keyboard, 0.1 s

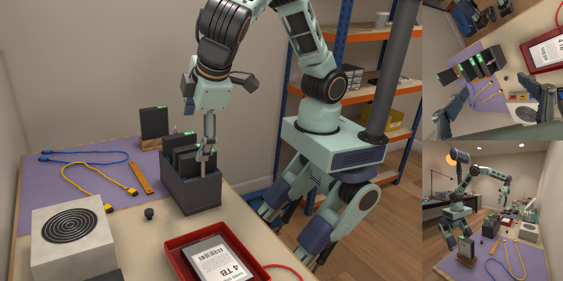R -33 307 653, -20 90 39, 26 44 -86, 124. Base. Camera 569, 1 44 90, 100 -1 0

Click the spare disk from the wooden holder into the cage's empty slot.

> a9 w24 i2 q5 l2
